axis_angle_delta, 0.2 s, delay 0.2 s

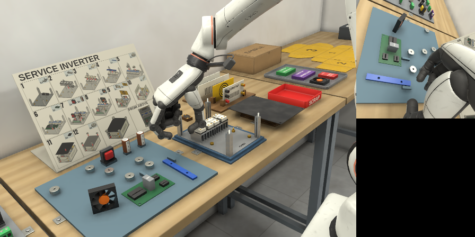R 561 -22 71, -5 -2 -100, 53 84 -4, 25, tips 23 34 155, 23 99 156, 9 61 105, -14 57 94, -30 56 85. Base. Camera 9 607 512, 60 -68 -42, -77 -63 -7

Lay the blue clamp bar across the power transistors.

position: -0.7 3.7 -2.0; rotation: 0.09 -0.10 0.99 21.3; gripper: 2.6; thumb: 0.0 0.0 0.0; index: -0.1 0.0 0.0; middle: 0.0 0.0 0.0; little: 0.0 0.0 -0.1
base: 0.0 0.0 0.0
